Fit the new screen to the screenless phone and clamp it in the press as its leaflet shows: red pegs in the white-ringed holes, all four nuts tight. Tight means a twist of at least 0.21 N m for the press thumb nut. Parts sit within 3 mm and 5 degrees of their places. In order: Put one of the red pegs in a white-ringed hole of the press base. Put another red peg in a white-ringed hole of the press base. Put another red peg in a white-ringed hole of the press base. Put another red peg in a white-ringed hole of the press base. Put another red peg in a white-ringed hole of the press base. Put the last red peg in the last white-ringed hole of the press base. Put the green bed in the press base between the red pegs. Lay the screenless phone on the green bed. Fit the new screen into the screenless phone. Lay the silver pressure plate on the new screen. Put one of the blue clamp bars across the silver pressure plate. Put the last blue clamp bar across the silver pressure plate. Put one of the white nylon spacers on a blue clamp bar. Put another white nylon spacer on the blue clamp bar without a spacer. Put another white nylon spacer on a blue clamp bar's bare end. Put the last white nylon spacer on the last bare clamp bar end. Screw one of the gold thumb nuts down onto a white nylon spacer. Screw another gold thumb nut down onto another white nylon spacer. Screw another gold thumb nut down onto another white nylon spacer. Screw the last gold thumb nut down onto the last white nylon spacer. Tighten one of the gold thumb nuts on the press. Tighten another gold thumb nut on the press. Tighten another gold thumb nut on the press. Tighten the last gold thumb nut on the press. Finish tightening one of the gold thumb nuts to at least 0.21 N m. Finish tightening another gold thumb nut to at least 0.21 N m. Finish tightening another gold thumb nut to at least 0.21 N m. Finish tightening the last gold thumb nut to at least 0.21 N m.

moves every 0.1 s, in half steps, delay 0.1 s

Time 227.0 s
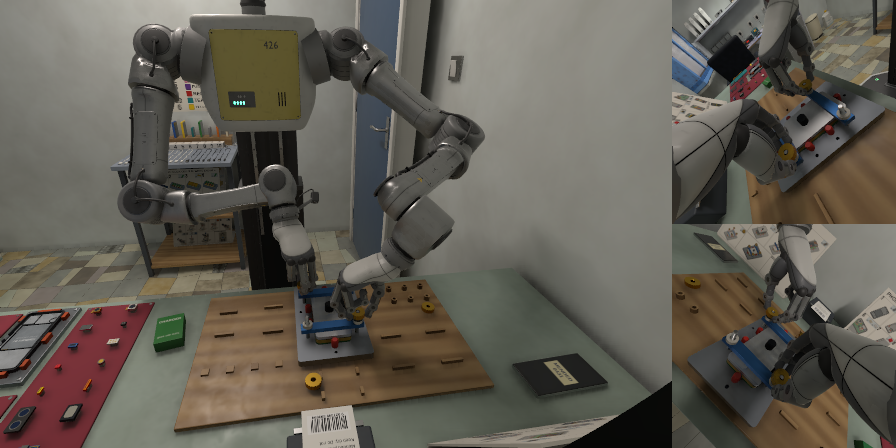C526 R483612404501600501540500409023t515529635i526568636m506569635r488547560e385578436 L513613380500600499600500504024t515470634i525429634m506431634r489454560e573542456

R496498502499392502500t500500499i500502500m500501500 L498498503501392498500e518542583
R496498502503386499500t500499500i500503500m500503500 L496498502499388502500i500501500m500501500
R497498501503384499500t500498500m500502500 L494498501497388501500e457604586
R497498501504390498500t500502500i500497500m501498500r501496511 L496498502497390501500i501497501m500500501r500502511
R496496500504414498500t501506500i500494500m501495500 L499498502496410500500t500495499i500499500m500501500
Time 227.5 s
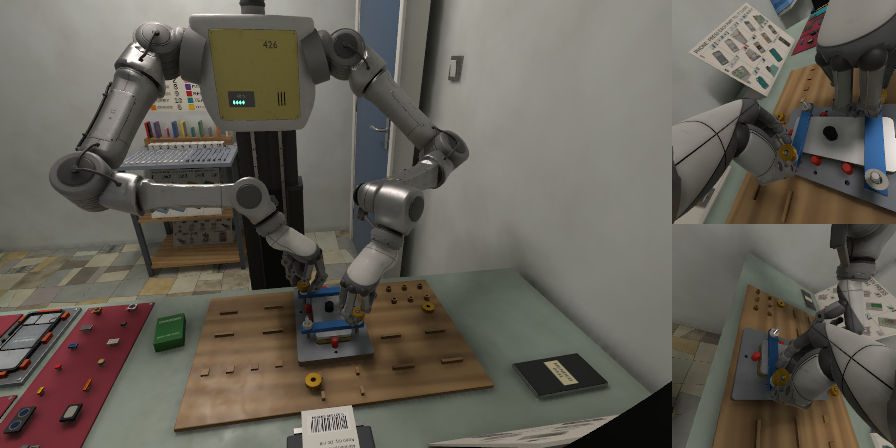C526 R483613404499600498598501483028t515528634i526572636m506572635r488547560e371556413 L512613381500600501554499584025t515471634i525430635m507430635r489454561e573556474

R496494500504450498500i500493500m500495500e520406439 L499498502497446498500t501489498i500502500m500503499r500501506
R497496501503514499500t500501500m500499500 L496498502499514497500t501484496i499506499m500506498r500499497
R499498502503576499500t501507498i499496498m500497498 L494500501499578497500t501484496m500506498r500500497
R496500502501608498500t501514496i498493497m500495497r500500497 L497498501498608499500t501484496i500506499m500507498r500500497
R497500501498616499500t502519495i498493497m500493497 L500498500499612502500t501484496i500504499r500500497e558380409
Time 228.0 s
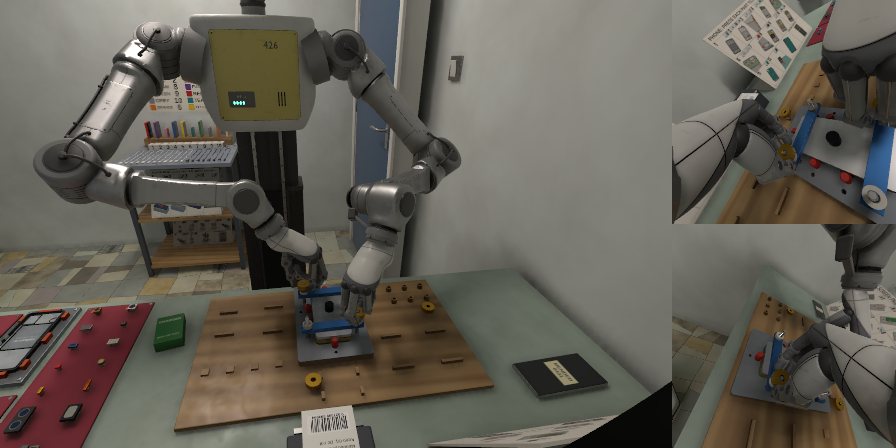C526 R483612404499600501597501477022t515529635i526567636m507569635r489543571e371548407 L512613381501600500558499581022t515468634i525431635m506431635r489456567e570561478

R497500501497614501500t502517495r500500497 L501498498502612501500t501484496
R497498501497610501500t501512497i499494498m500494498r500500498 L500496500502608501500t501489497i499503499m500505498e486438403
R497498501497588501500t500504499i500498499m500498499r500500501 L496496500502588504500t500496499i500501499m500502499r500500501
R498498503497554501500t500499500i500501500m500501500 L496496500502554504500t500501500i500501500m500500499r500500502
R498498503497486501500 L496496500502486501500t500501500i500499500m500499500
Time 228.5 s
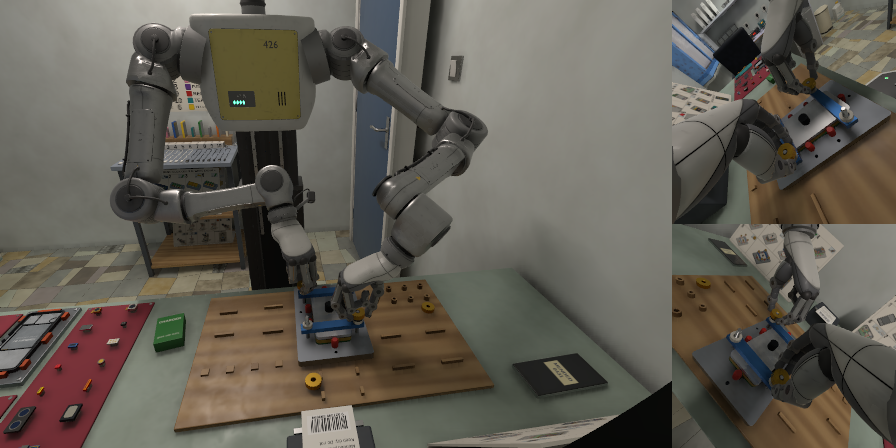C526 R483612403501600501542501409022t515530634i526568635m507569635r489543568e383576434 L513613381500600499600500505022t515468634i526430635m506430635r489456565e575540456

R498498503497422501500t500499500i500501500m500501500e440450431 L497498501501422498500t500501500m500499500
R496498502499394502500i500502500m500501500 L498498503501394498500
R496498502500390500500t500499500i500502500m500502500 L495496504499392502500e500568585
R499498502503388499500 L493498503497390501500
R497496501504390498500t500503500i500498500m500498500r500500502 L495498504497390501500r500501506
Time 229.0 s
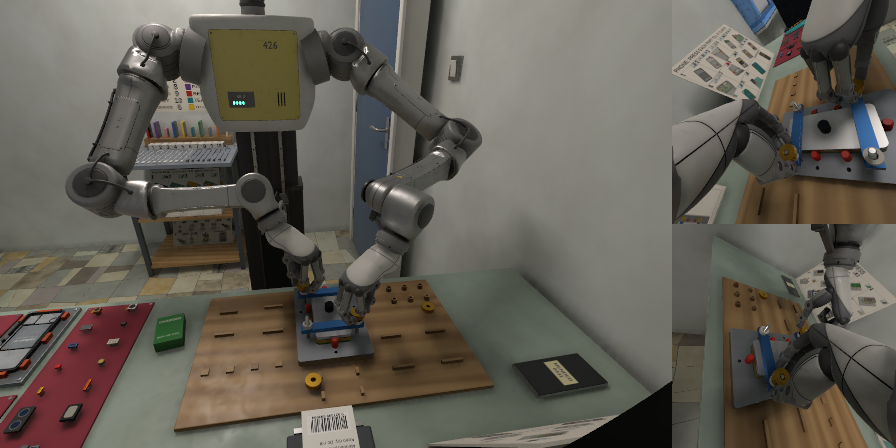C526 R482613404499600499592501461026t515528634i526570636m507572635r489543569e372563419 L513613381500600502571499570026t515471634i526429635m506429635r489456566e577547468

R496496500504412498500t501506500i500494500m500495500e516362401 L497498501496410500500i500503501m500504501
R494494498504444498500t500502500 L499498502497440498500
R497496501503508499500i500494500m499500500 L497500501497506498500i500504500m500505500r500500501
R499498502503570499500t501507498i499496498m499497498 L496500502499572497500i500502499m500502499
R496500502501604498500t502514497i498494498m500495498r500501497 L498498503499604497500t501492499i500504499m500504498r500500499
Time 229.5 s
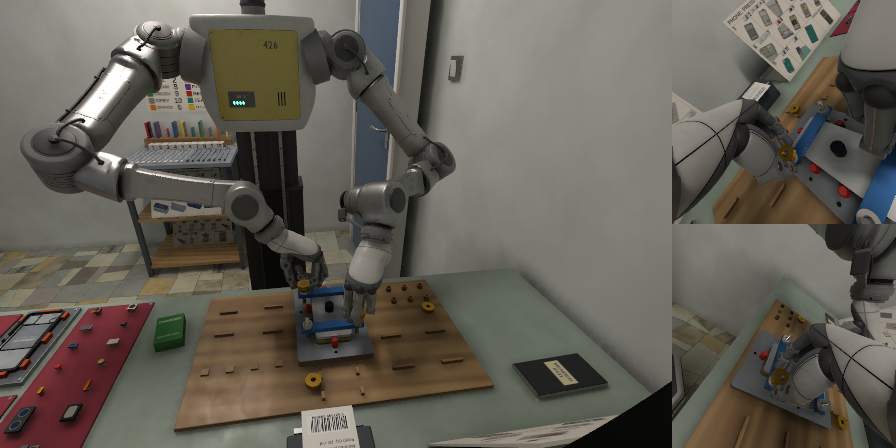C526 R483612404499600500600501499023t515529635i527567636m507569636r489543571e373540402 L512613381500600500539500592024t515472634i526432636m506432636r489457572e567564480

R496500500498612499500t502519495i498493497m500492497r500500497 L501498503500610500500t501486497i499505499m500506498r500500497e555380414
R497498501497612501500t502517495r500500497 L503496502502608501500t502482495i499507498m500508497r500500497
R499498502497608501500t501515496m500493497r500500497 L503496499502606501500t501485496r500500497
R499498502497592501500t500506499i499496499m500497499r500500499 L498494499502590504500t500494499i499503499m500504499r500500501
R499498502497566501500t500499500i500501500m500501500r500500502e560538550 L497494501502566504500t500502501i500501500m500501500r500500502
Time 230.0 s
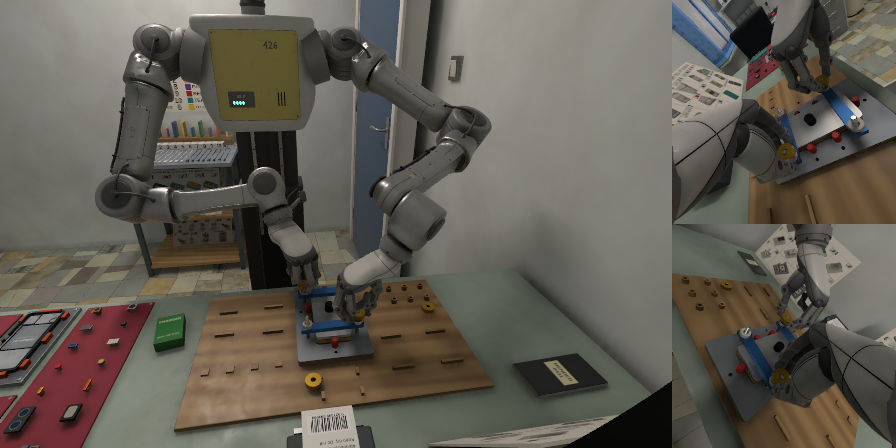C526 R482612404501600501555501416020t515531634i526567636m507569635r489544567e378572429 L513613381501600499598499520021t515468634i526432636m506431636r489457568e578538459

R499498502497506501500 L497496501502506501500t500502500i500499500m500499500
R498498503497438501500i500501500m500501500 L498498499501438498500t500502500
R496498502499400502500t500500499i500502500m500501500e424426411 L498498503501402498500i500499500m500499500e519550581
R496498502500390500500t500499500i500502500m500502500 L495496504500392500500t500502500i499500500m500498500e500586597
R499498502503388499500t500498500i500502500m500502500 L496498502499390502500m500498499
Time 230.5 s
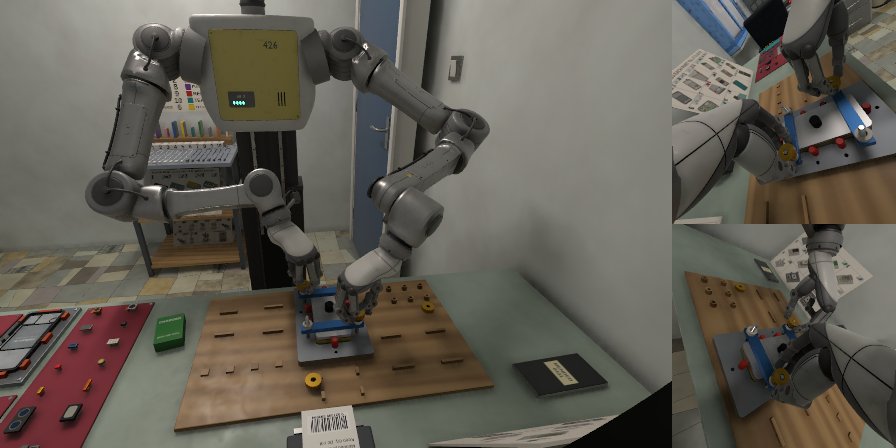C526 R482612404499600499578500438025t515529634i526570636m507571635r489543569e376569426 L513613381501600501587499550026t515471634i526430636m506429636r489457570e578540462

R499498502503386499500t500501500i499498499m500499500r500500502 L497498501497388501500t500498500i499502500m500502499r500500501e440620583
R496496500504404498500t501505500i499494500m500495500 L497498501496402500500t501494500i500506500m500506500
R495494497504430498500t501506500r500500502 L499500502497426498500i500507500m500505500
R497496501504488498500t500501500i500500499m500498500 L498500503498486496500t500499500i500502500m500506500
R499498502503556499500t500506498i499497498m500498498r500500499 L498500503499556497500t501493498i499504498m500502498
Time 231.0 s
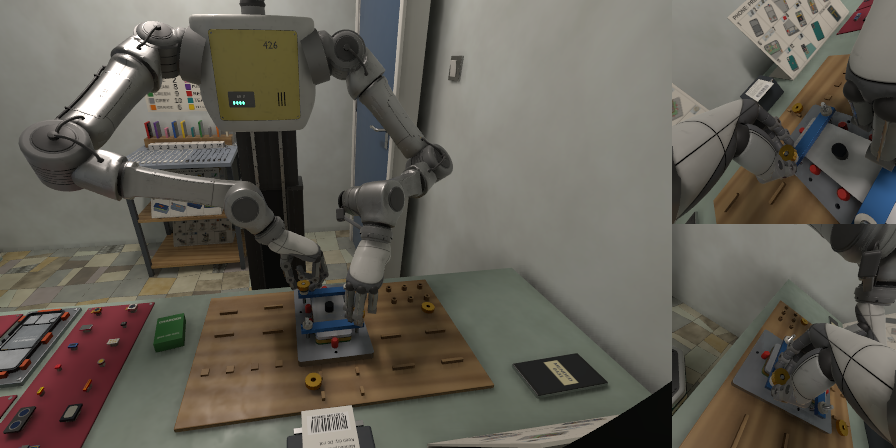C526 R483612403499600499599501513023t515529635i526568637m507569636r489543571e373539400 L512613381499600500525500597022t515471635i526433637m507432636r489457571e566565480

R498498503501596498500t501513496i499494497m500496497r500500497 L498500503499598497500t501487496i499506497m500505497r500499497
R497498501498610499500t502517495i499492498m499493497 L501500503500608500500t502481495i499509497m500507496r500500497
R499498502498610499500t501516496r500500497e538616605 L502498501502608501500t502482495r500500497e532388404
R499498502498610499500t501515496i498492498r500500497 L502496501502608501500t502483495r500500497
R499498502497598501500t500508498i499495499m500496499r500500499 L500496500501598503500t501491498i499505499m500504499r500500499
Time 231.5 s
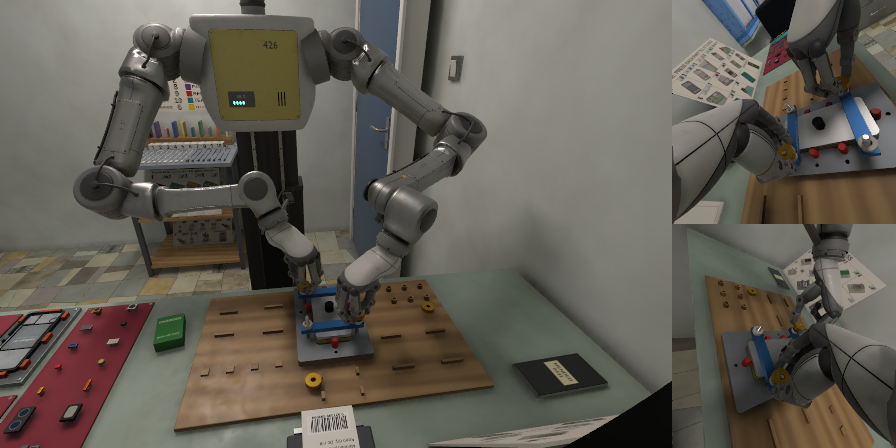C526 R482612404500600501574501432021t515531634i526568635m506568635r489543568e373566422 L513613381502600500590499543020t515468634i527433636m507431635r489457568e578542465

R499498502496576502500t500501500i500499500m501500500r500500501e567548559 L497494501501576503500t499500500i499501500m500501500r500500501
R499498502496548502500t500499500i500501500m501501500r500500502 L497494501502548501500t500501500i499500500m500500499
R498498503499522502500m500501500 L496496500503522499500t500502500m500500499
R498498503t500500499i500502500m500501500 Li500500499m500499499
Lt500501500i500500499m500499500
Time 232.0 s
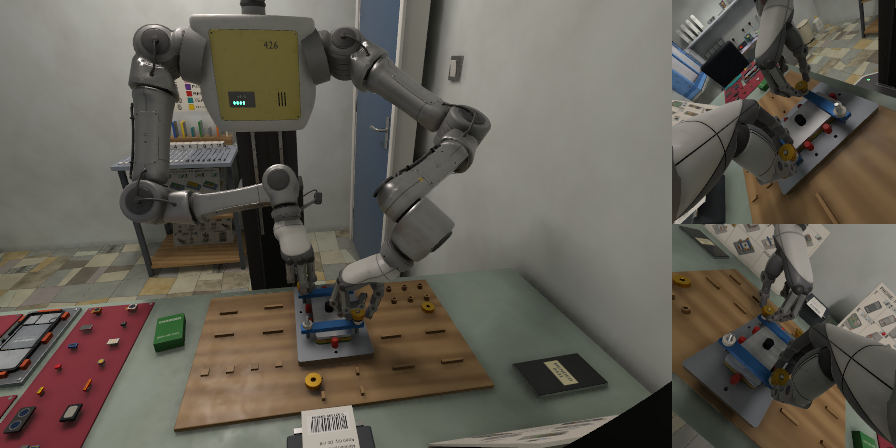C526 R482612403500600501533500406024t515529634i526570636m507570635r489543568e386577436 L512613381500600500600500496024t515471634i526431636m507430635r489456568e574536452

Lt500502500i500499499m500498500
hold
Lt500501500i500499500
R499500502 Lt500499500
Lt500498500i500498500r500500501
Lr500500502
Lr500500502
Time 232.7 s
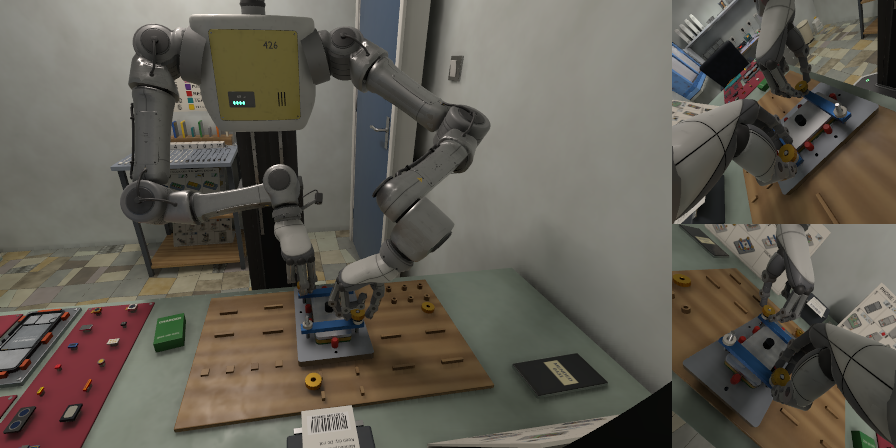C526 R482613404500600500533500406025t515529633i526571636m507570635r489543568e387577436 L512613381500600500600500496027t515472634i526429635m507428635r489456569e573536451

hold
R499498502500496500500t500501501 L499498502500496500500
R499498502500458500500 L501500503500458500500
R497498501500414500500e428446428 L501500503500414500500
R494498501501394498500 L498498503498394499500e523554591
R494496501501392498500t500501499 L495496504497392501500i499500500e496590599
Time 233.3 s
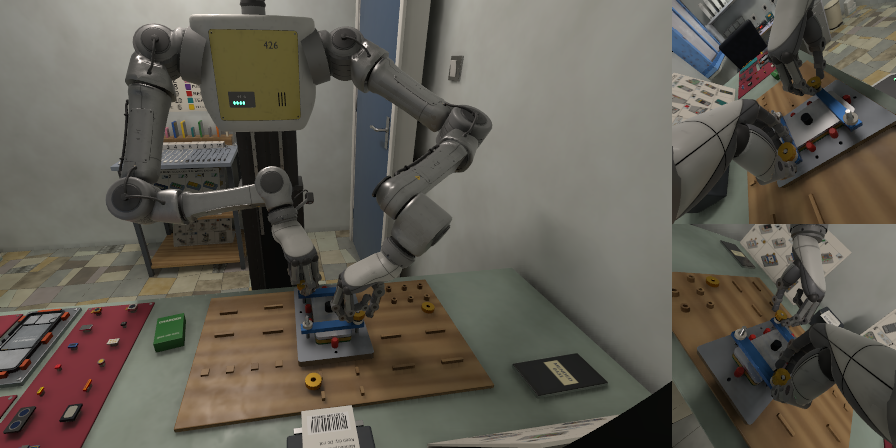C526 R483613404499600500560501420026t515529635i526571636m507571635r489543568e380572429 L513613381501600501596499527027t515471634i526428635m507428635r489456570e577537457

R497496501501390498500 L495498504497390501500
R499498502504388498500t500502500i499498500r500500503 L499498502497390501500t500498500i499501500r500500501
R496496500504408498500t500500501i499495500e515358398 L499498502496406500500t501495500i500504500m500504500
R496494495504440498500i500494500 L499498502497436498500t501494500i500504500
R497496498504502498500i500494500 L497498501497500498500t500499499i500505500m500504500
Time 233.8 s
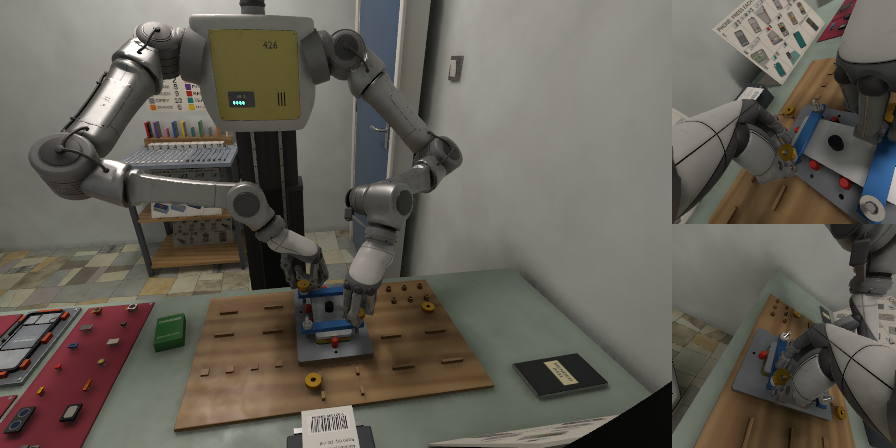C526 R483613404499600498600501504025t515529635i526569636m507571635r489543571e372542403 L513613381499600501535499594025t515470635i525429635m507429635r489456571e569562479

R497498501503566499500t501507498i499497498m500498499 L496500502498568499500t501494498i500501499m500501499
R496500502501602498500t502515496i499495497m500495498r500500497 L499498502499602497500t501488497i499503499m500503499r500500497e572388432
R497498501498612499500t502519495i498493497m500493498 L502496501500608500500t502482495i499504498m500506497
R498498499498612499500t501516496i498491498r500500497 L503496499499608502500t502483495i499506498r500500497e525396405
R498498499497610501500t501515496r500500497 L503496499501608503500t501485496r500500497
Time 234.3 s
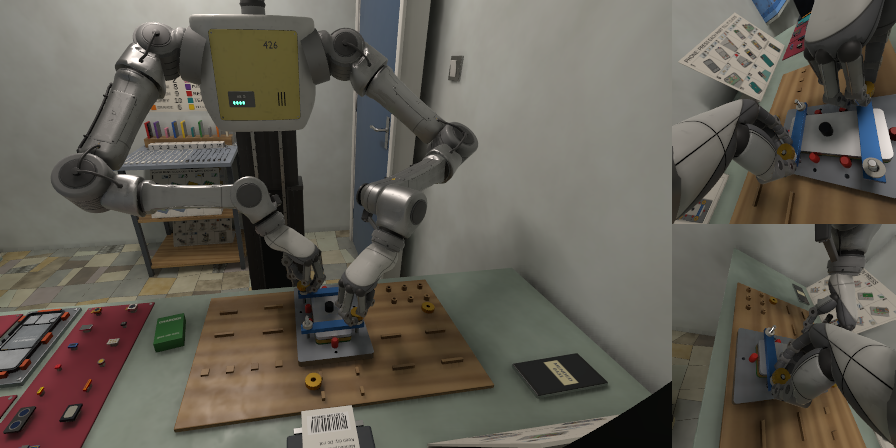C526 R482613404500600501589501454021t515531634i526567635m507570635r489544569e371561417 L512613381501600500577499564022t515468634i525431635m507430635r489456569e578546469

R497498501497594501500t500507499i500496499m500497499r500500499 L498494499501592503500t500493498i500503499m500503499r500500499
R497498501497570501500t500500499i500500499m500501500r500500501e563540554 L497492498501568503500t500502500i500501500m500501500r500500501
R497498501497514501500t500499500i500501500r500500502 L496494500502514501500t500502500i499500500m500500501r500500502
R498498503497446501500i500502500m500501500 L497496501501446498500i499500500m500499500
R496498502499402502500t500500499m500501500e429428414 L498498503501402498500t500501500i499499500e524544577
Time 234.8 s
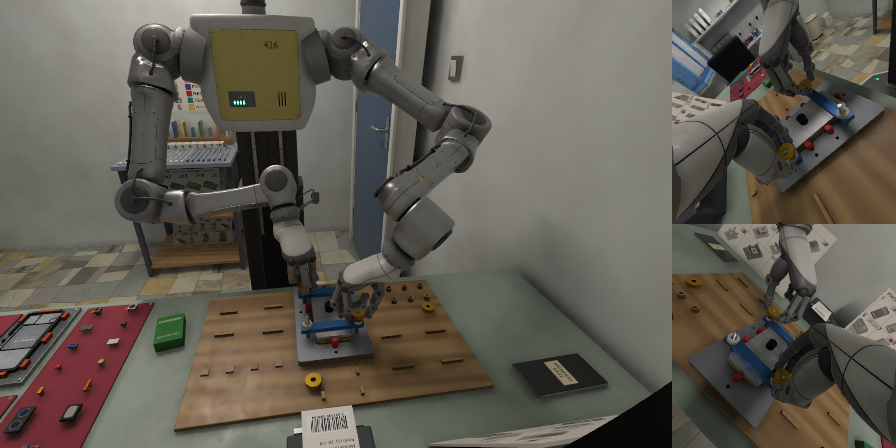C526 R483613404501600501542500409024t515529634i526568635m507570635r489543568e384576434 L513613381499600499600501506024t515470634i526430635m507430635r489456568e575536454

R496498502500390500500t500500499m500502500 L496496502500392500500e504580595
R497498501501390498500 L496498502499392502500i500501500
R497498501503388499500 L497498501497388501500
R496496500503402499500t500502501i499496500m500496500r500500503 L497498501496400500500i501502500m500503500r500500503
R497492498504428498500t500499501i499494500m500495500 L499498502497424498500i500504500m500505500
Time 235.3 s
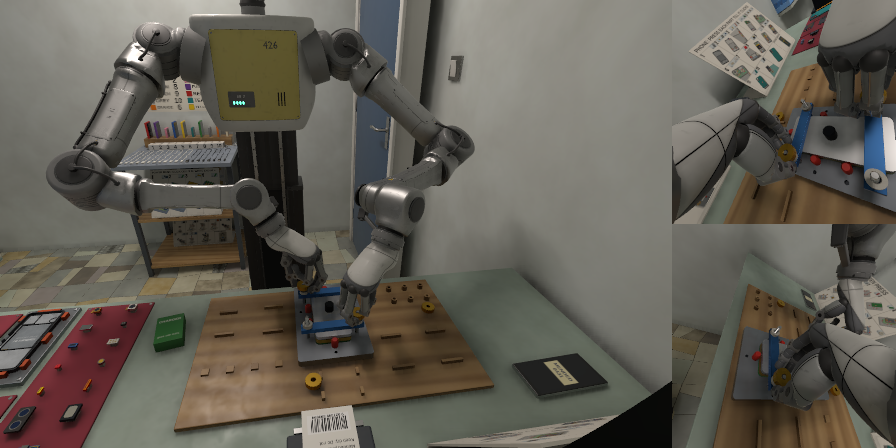C526 R483613404499600499599501483026t515528634i526570636m507572635r489544569e371551409 L512613381499600502554499584026t515471634i525429635m507428635r489456569e574555475

R498494499504480498500e512452470 L499498502497478498500i500504500r500500502
R497496501503546499500t500504499i500497499m500499499 L498500503498546496500i499500500m500501500
R496498502501590498500t501511497i499495497m499497498r500500497 L498500503499592497500t501493499i500502499m500502499r500500499
R496500500498606499500t501516496i498493497m499494497 L501498503500606500500t501487497i499504498m500505497r500500497e562382421
R498498499498610499500t501515496i498492497m499493497r500500497 L502496501500608500500t501484496i499507498m500508497
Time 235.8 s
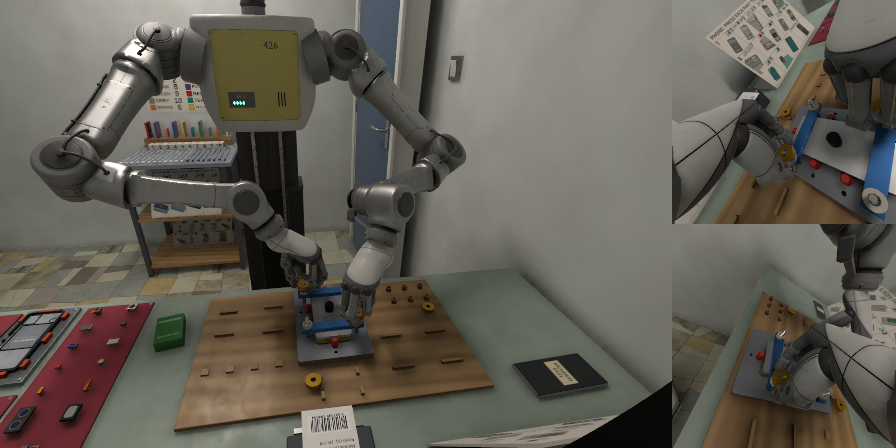C526 R483613404499600501598501480022t515530634i526567636m507570635r489544571e370551409 L512613381501600500556500583024t515471634i525431635m507430636r489456571e574555475

R498498499498610499500t501514496i498491497m500493497r500500497 L503496499500608500500t501486496m500508497r500500497
R497498501497602501500t500509498i499494499m500496499r500500498e572582588 L501494498502600501500t500491498i500505499m500506498e478450412
R497498501496582502500t500502500i500499500m500499500r500500501 L498492499502580504500t500499500i500501500m500501500r500500501
Rt500499500i500501500m500501500 Lt500501500i500500499m500499500
R497498501497472501500e478480472 L498496499501472498500t500501500i499499500
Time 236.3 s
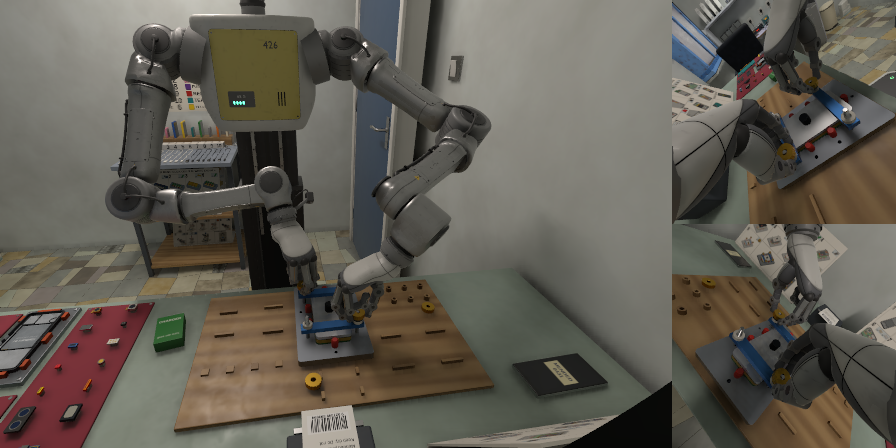C526 R483613404501600501544501410022t515530634i526567636m507569635r489544567e383575433 L513613381500600499600500508022t515469634i526431635m507430636r489456568e575537454

R496498502499414502500t500500499i500501500m500501500 L497498501501416498500t500501500e525524561
R496496502500392500500i500501500m500501500 L495498504500394500500e514562590
R498496503501390498500 L498496503499392502500
R499498502503388499500 L496498502497390501500e457614589
R497496501504392498500t500500501i500499500m500499501r500500503 L497498501496392500500t500498500i501500500m500502500r500500502
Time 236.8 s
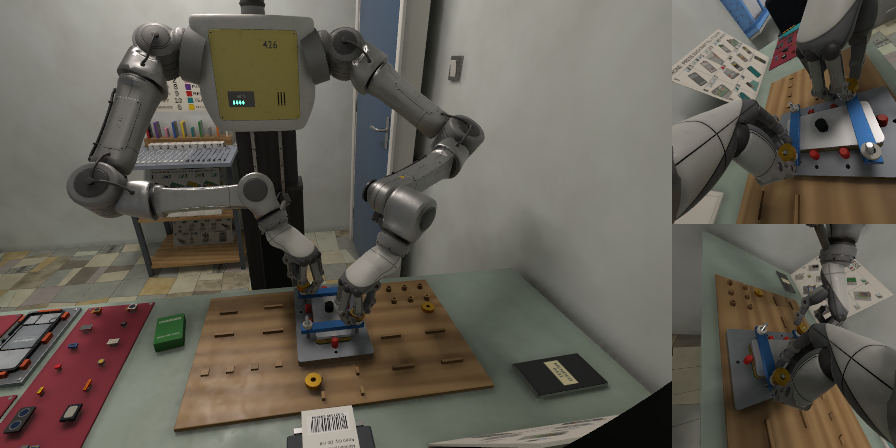C526 R482613404499600499589501455025t515529633i526570636m506571635r489544569e372560417 L513613381500600502575499566026t515471634i525430635m507429635r489456569e577547469

R497494498504416498500t500499501m500500501 L499498502497414498500t500499500m500505500
R497494498504454498500t500506499i499496499m500498499r500500501 L498498503497452498500m500505500
R497496501504520498500t501513497i499492498m500494497r500500497 L498500503497520498500t500497499i500502499m500501499
R498498503501576498500t501516496i498490497m500492497 L496500502499578497500t501490498i499505499m500503498r500500498
R498498503500604500500t501513497m500495499r500500497 L498498503501604498500t501485496i499507498m500506497r500500497
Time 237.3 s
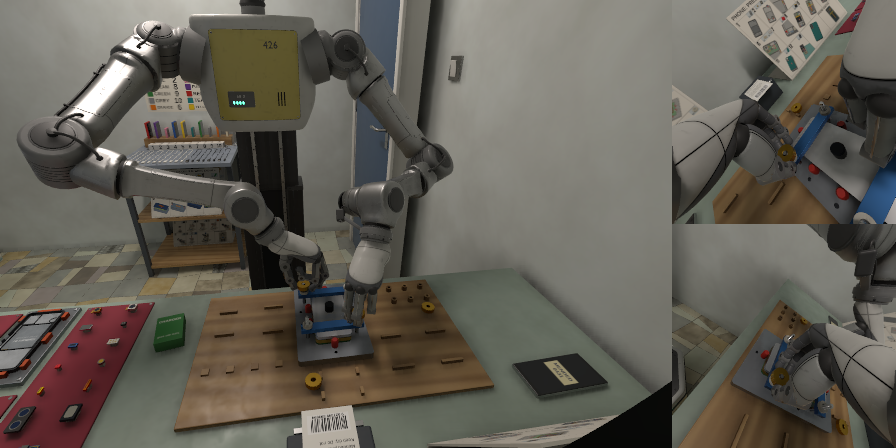C526 R482613403499600500600501505022t515530634i526568636m506569634r489544570e373540401 L512613381499600500534500594024t515471634i526430635m507431636r489456571e568563480

R499498502498610499500t501514496m500494498r500500497 L501496503500608500500t501484496m500507497r500500497e551380409
R499498502498610499500t501513497r500500497e547610601 L504496500501606503500t501484496i499506498m500508497r500500497
R499498502498610499500t500512497i499492498m500495498 L503496499502606501500t501488497i499505499m500507498
R499498502497590501500t500505499i500497499m500498499r500500501 L498494499501590503500t500496499i499503499m500503499r500500499
R498498503496562502500t500500499i500501500m500501500r500500502e558536547 L497494501501562503500t500501500i500501500m500501500r500500502
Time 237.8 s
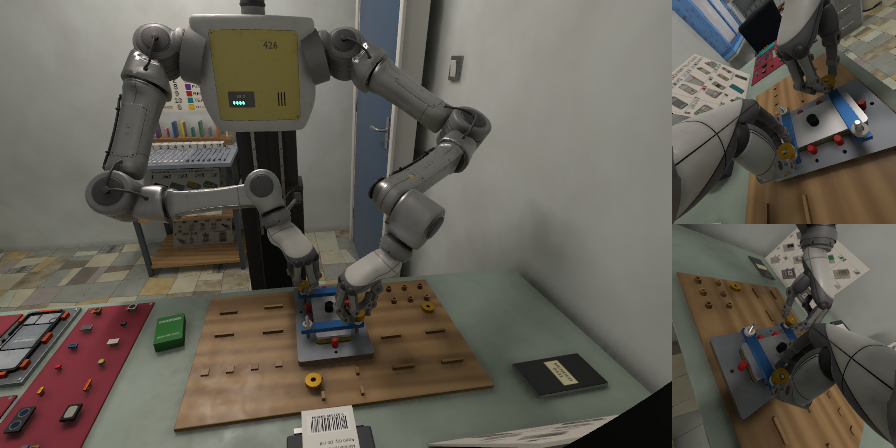C526 R482613403501600501561501421021t515531634i526568635m507568634r489544565e378571428 L513613381501600499596499527021t516468634i526431635m507430635r489456567e578537458

R501498503496498502500t500499500 L497496501502498501500t500501500i500500499m500500499
R501498503497432501500i499501500m500501500 L497498501503434499500t500501500i500499500m500499500e521514545
R496498502500398500500t500499500 L498498503501400498500e519552581
R494496501501392498500t500501500i500501500 L496496502500392500500i500501500e499584594
R498496503503390499500 L496498502497390501500
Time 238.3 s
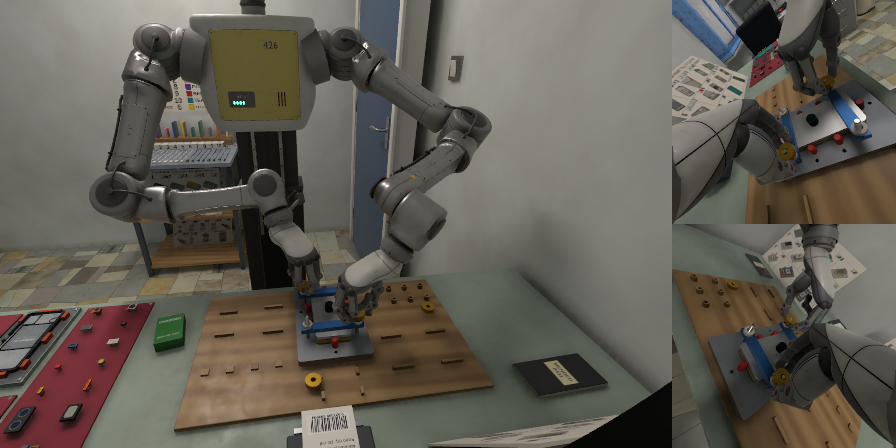C526 R483613404499600499574500432025t515528634i525570636m507570635r489544567e375568424 L513613381501600501590499543025t515470634i526429635m507428636r489456569e578540462

R499496502503386499500t500500501i500499500m500501501r500500504 L496498502496388500500t500501500i499500500m500502499r500500503
R498496499504406498500 L497498501496404500500i499499500m500505499
R497494498504434498500t500505499i500497499m500498499e531378425 L499498502497430498500t500498500i499500500m500502499r500500502
R496494500504462498500t501513497i499494498m500494498r500500498 L499498502499460497500t501492499i500503500m500504499r500500499
Rt502517495i499491497m500492497r500500497 L498498503498484499500t501485497i499506499m499505498r500500497
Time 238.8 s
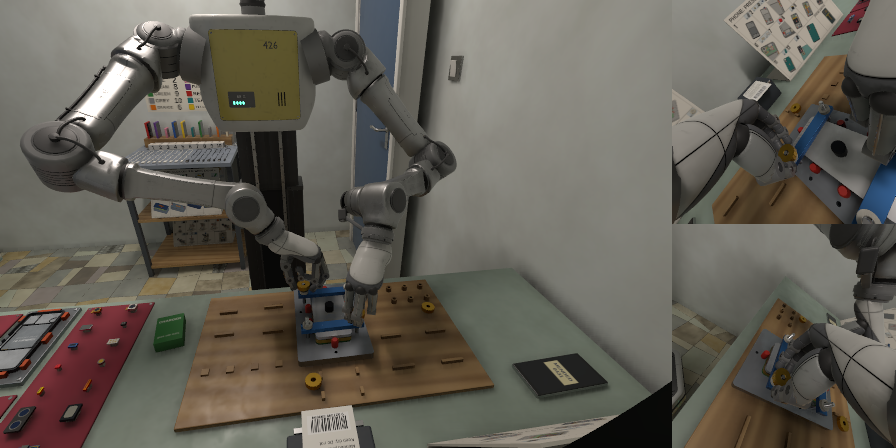C526 R483613404499600499599501512025t515528635i525569636m507571635r489544571e374536399 L513613381499600500525500597025t515471634i525429635m507431635r489456572e566565480

Rt501516496r500500497 Lt501484496i499507498m499507497r500500497
Rt501515496r500500497 Lt501484496i499508498m499508497r500500497
Rt501515496r500500497 Lt501485496r500500497
R499496502t501515496r500500497 Lt501485496r500500497
Rt501515496r500501497 Lt501485496r500500497
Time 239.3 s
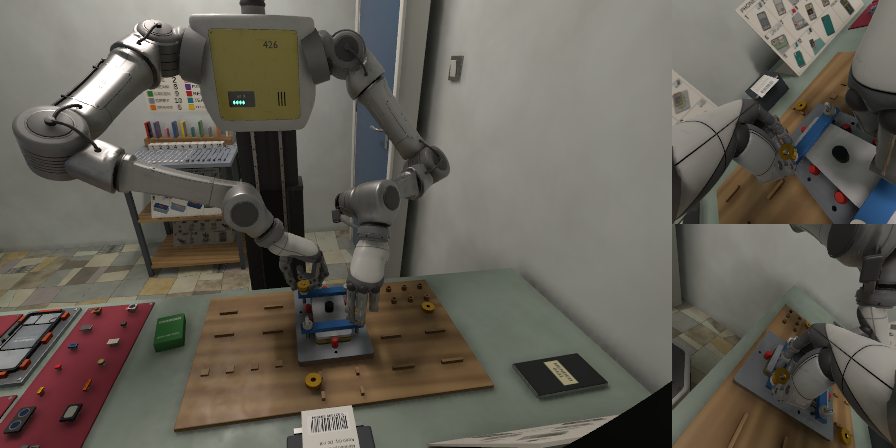C526 R482613404500600500598500519021t515531634i526568635m507569635r489544566e376532397 L513613381499600500518500598022t515469634i525431635m506432635r489456567e564567481

R499494502t501515496r500501497 Lt501485496r500499497
Rt501512497i499493498m499495498r500501497 Lt501485496r500499497
Rt500510498m499496499 Lt501485496r500499497
Rt501512497m500495499r500501498 Lt501485496
Rt501514496i498492498m500494498 Lt500485496r500499498
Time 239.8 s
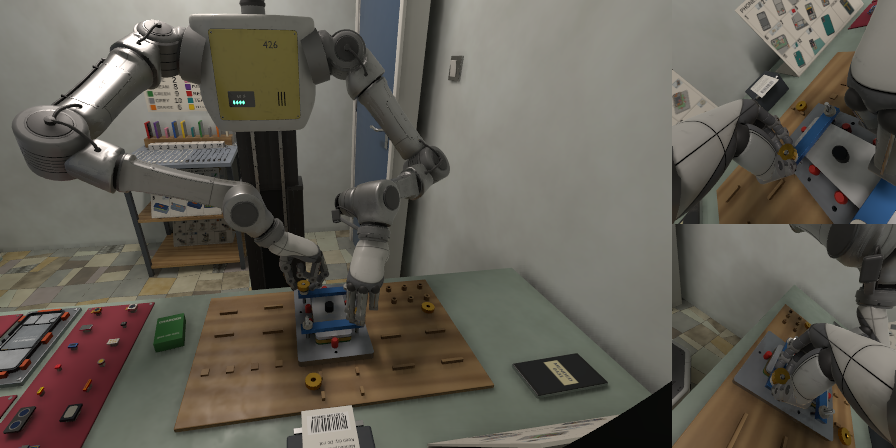C526 R482613404500600500598500519022t515530634i526568635m506569635r489545562e376532397 L513613381499600500519500598022t515469634i525431635m506432635r489455562e564567481

R499496502500512500500t501515496r500501499 L497498501501512498500t500485496
R498498503499550502500t501516496i498491498m500493498r500501499 L496500502501552498500t500485496r500498499
R499498502497588501500t501516496 L496500502500590500500t500489497i499505499m501504499
R499496502498606499500t501516495m500493497 L499498502500606500500t500488497m501505499e571384426
R497496501498610499500t501517495 L501500503502608501500t500486496i499505498m501506498
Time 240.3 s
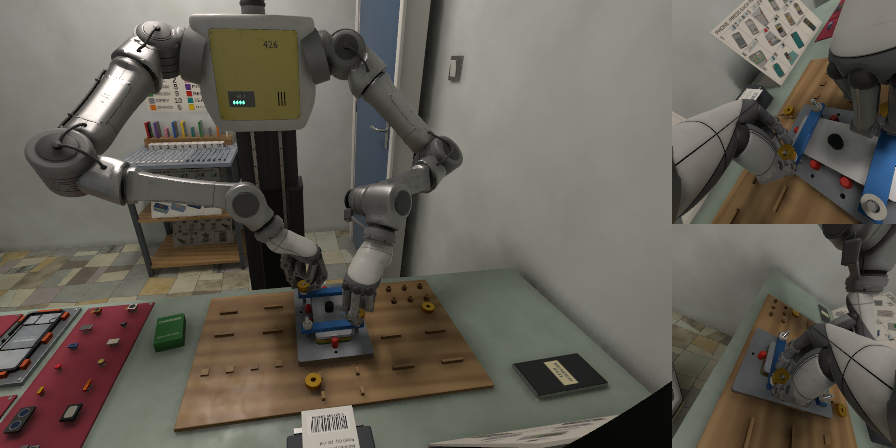C526 R483613404499600501599501486021t515530634i526567635m507569635r489546560e371547406 L512613381501600500551499586021t515469634i525432635m506432635r489453560e573556476

R497498501498610499500t501517495 L502500501502606501500t500484496i499507498
R497496501497608501500t501513497i499493498m500494498 L502498501502604501500t500488497i499505499m500506498e484440409
R499496502496588502500t500505499i500497499m500498499 L499496502502586504500t500496499i500502499m500502499
R498496503496556502500t500499500i499500500m500501500 L497496501502558504500t500501500i500501500m500501500
R498496503497494501500i500501500e496492491 L497498501502494501500t500501500i499500500m500499500
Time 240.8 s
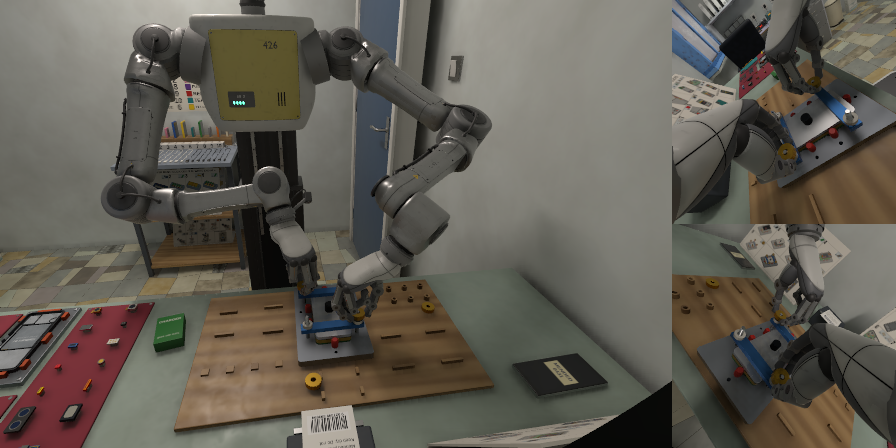C526 R482613403501600501547501412022t515530635i526568636m507569635r489546560e382574432 L513613381500600499599500511022t515468634i525431635m507431635r489453560e576537455

R498498503497432501500i500501500m500501500e444452438 L499500502501432498500t500501500i499500500
R496498502499398502500t500500499i500501500m500501500 L498500503501400498500t500501500i500499500m500499500e520548579
R496498502500390500500t500499500i500502500m500502500 L495498504500392500500t500502500e499584594
R498498503503388499500i500502500m500502500 L496498502499390502500
R496498502503388499500t500501500i500498499m500499500r500498505 L497496501496388500500t500499500i500502500m500501500r500502505e440620583
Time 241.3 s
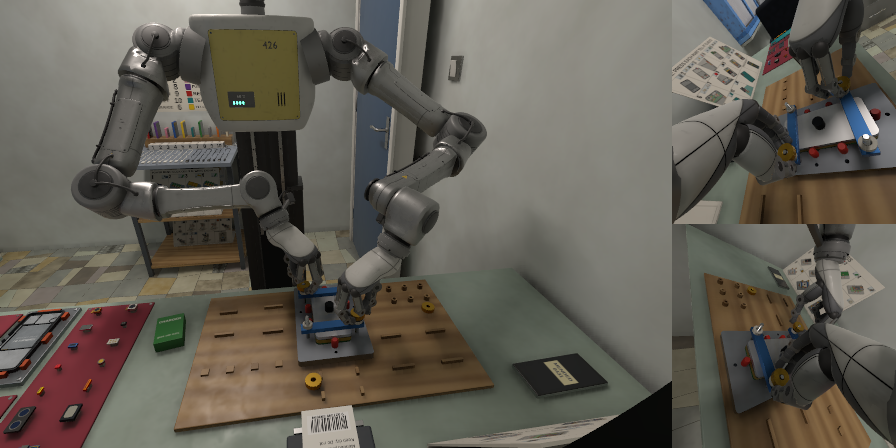C526 R483613404499600499586500448026t515528634i526570636m507571635r489546560e373562418 L512613381501600502580498560026t515471634i525429636m507429636r489453560e578545467

R496496500504406498500t501505500i500494500m500495500r500497512 L499496502496404500500t500499500i500505500r500504511
R495494497504434498500t501506500 L499498502496430500500i500506500
R496496500504494498500t500501500i500495500m500495500 L499498502497492498500t500498500i500502500
R499500502503558499500t500505499i499497499m500498499r500500501 L498500503499558497500t501491498i499503498m500504498r500500501
R498500503502596501500t501511497i498494497m499497498r500500497 L498498503499596497500t501486496i499506497m500507497r500500497
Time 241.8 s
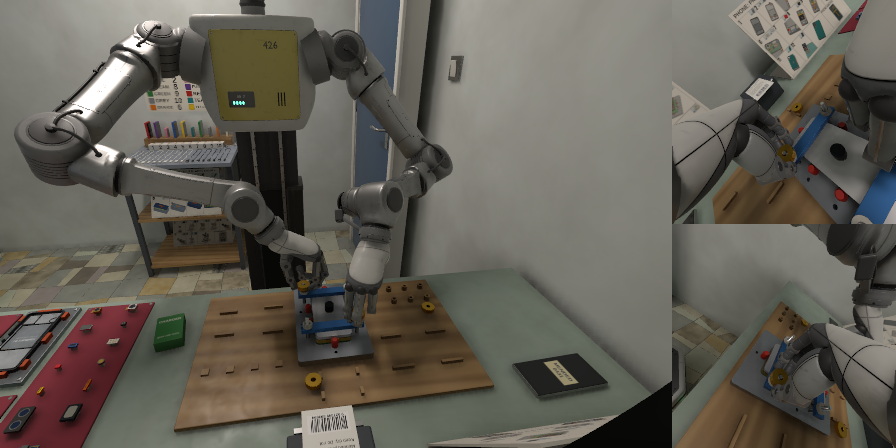C526 R483612403500600499600500509022t515529635i527568637m507568636r489543571e373537400 L512613381499600500529500596025t515471634i526432636m507429636r489457571e567564480

R496500502500608500500t502518495i498492497m499494497 L502498501500608500500t501484496i499507497m499508497e561378416
R496500502498610499500t502517495r500500497 L503496499502608501500t501486496i499507498r500500497
R497500501496610500500t501517495i498490497m500493497r500500497e561602598 L503496499502606501500t501486496r500500497
R499500502497598501500t501509498i499495499m500496499r500500499 L501494498501596503500t500492498i499504499m500504499r500500499
R499498502497576501500t500501500i500499500m500499500r500500501 L498492499501576503500t499500500i500501500m501501500r500500501
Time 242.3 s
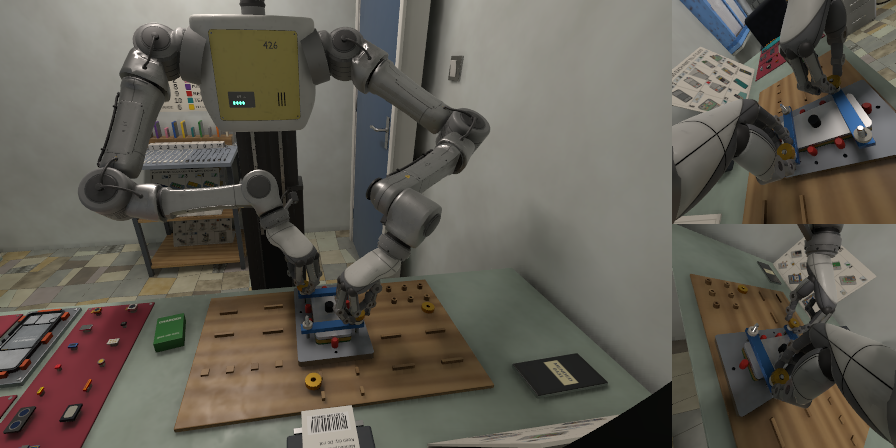C526 R482613403500600501567500425020t515531634i526568636m506568635r489543568e377569425 L513614381501600500594499534021t516468633i526432635m506431635r489457567e578538460

R499498502497528501500t500499500i500501500m500501500r500500502 L498494499502528501500t500501500i500500499m501500500r500500502
R498500503498460503500t500499500e470470462 L498496499501460498500t500501500i500500499m500499499
R498500503499412502500i500501500m500502500 L497498501501412498500e524532567
R496498502500394500500t500499500i500502500 L496498502500396500500e510570592
R498498503501390498500m500502500 L496498502499390502500i499502500
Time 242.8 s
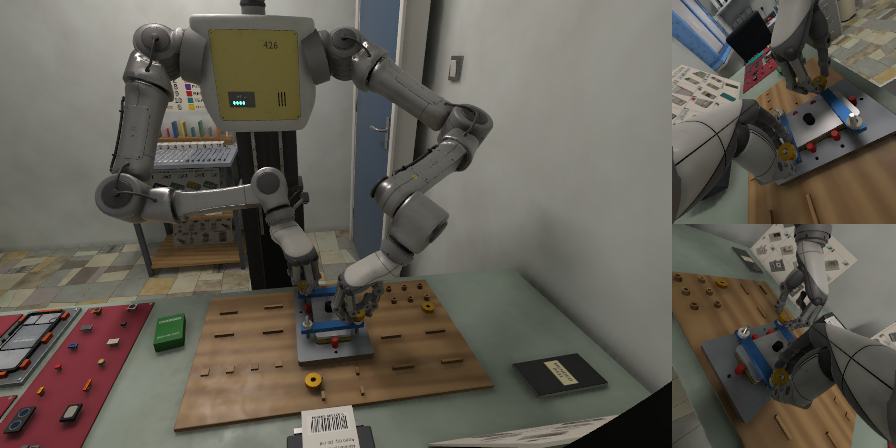C526 R483613403499600500566500425025t515528634i526569636m507570635r489543569e377569425 L513613381501600501594499534025t515470634i526430635m506429635r489457568e578538459

R498498503503386499500 L496498502497388501500
R497496501503394499500t501504500i499495500m500498500r500500503 L496496502496394500500t500501501i499498501m501501501r500500503e431618575
R495494497504420498500t501506500i499493500m500495500 L499498502496416500500m501503501
R496496500504462498500t501506500i500493499r500500502 L499498502497458498500i500498500
R497498501503526499500t500503500i500496499m501500500 L499500502498526496500t500497500i500501500m499500500
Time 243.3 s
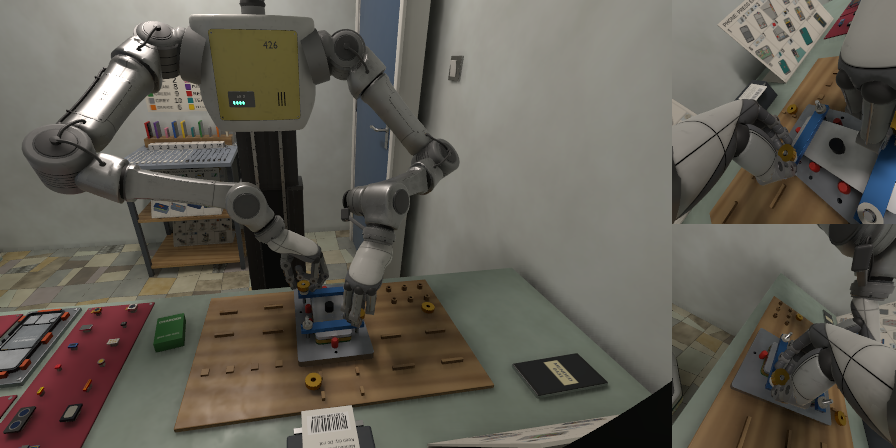C526 R483613404499600499600501508023t515529635i526568636m507569635r489543571e373538400 L512613381499600501530500595026t515471635i525429636m507430635r489457571e567564479

R498500503503580499500t501508498i499493498m500498499r500500499 L496500502499582497500t501491498i500505499m499503499r500500499
R498498503501604498500t501515496i498491497m500495498r500500497e488638601 L498498503500604500500t501487497i499507499m500505498r500500497
R497498501498610499500t502518495i498490497m499492497 L502496501499608502500t501485496i499507498m500507497e548380410
R497498501497610501500t502517495r500500497 L503496499502608501500t501484495r500500497
R499498502497608501500t501514496r500500498 L503494499502606501500t501488497r500500498
